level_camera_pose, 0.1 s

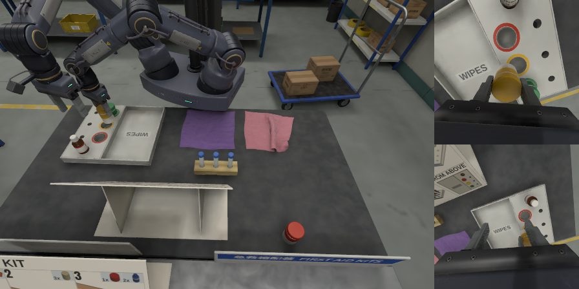R -459 458 514, 0 100 1, -96 0 29, 69. L -483 619 691, 1 100 0, -86 1 52, 50. Base. Camera 747, 1 77 63, 100 -1 0
R385615379500600501404500529069 L379655423501600500414501552050 B500500500

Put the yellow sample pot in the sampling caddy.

L372658424501600500415501553046
